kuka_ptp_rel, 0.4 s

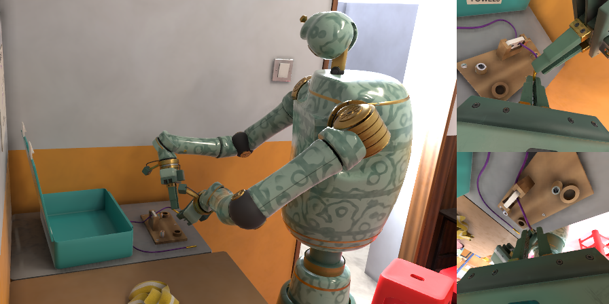R joints 43 24 -35 76 107 -121 77, 476 -164 82, -21 41 -89, -17 -91 -38, 17. L joints 56 8 -97 84 16 -41 -80, 451 -144 59, 49 -64 -59, -50 -76 40, 4. Torso joints 373. Base. Camera 440 1208 695, -9 -95 -29, -99 6 9

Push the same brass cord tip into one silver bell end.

R: PTP_REL {A1 0.04, A2 -0.08, A3 -0.01, A4 -0.25, A5 -0.10, A6 0.07, A7 -0.17}
R: GRIP(0.0)
L: PTP_REL {A1 0.06, A2 0.01, A3 -0.01, A4 0.01, A5 0.06, A6 0.02, A7 -0.02}
L: GRIP(0.1)
